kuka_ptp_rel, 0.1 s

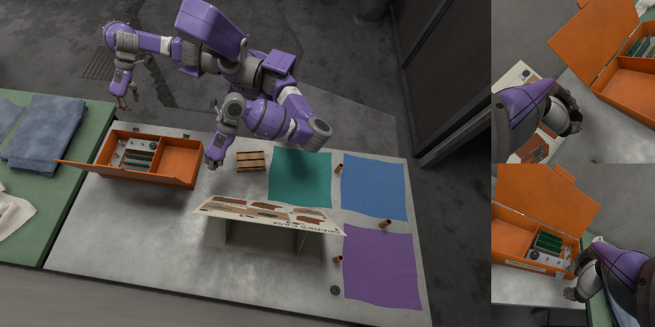R joints 147 77 -72 130 -92 96 -125, 430 -272 172, 0 0 -100, 100 -5 0, 32, tips 15 23 124, 24 70 125, 7 71 125, -10 41 66. L joints 134 50 -67 121 76 -96 62, 501 138 152, 0 0 -100, -99 11 0, 22, tips 15 -28 124, 24 -65 125, 6 -66 125, -10 -43 56. Torso joints 270. Base. Camera 850 406 955, -42 -19 -89, -42 91 1

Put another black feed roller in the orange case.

R: PTP_REL {A1 0.09, A2 -0.04, A3 0.06, A4 0.12, A5 0.07, A6 0.11, A7 0.13}
L: PTP_REL {A1 0.00, A2 0.20, A3 0.08, A4 0.21, A5 0.09, A6 0.00, A7 0.03}
L: GRIP(7.2)
SET_base({forward -2.4, left -12.2, turn_left -2.52})
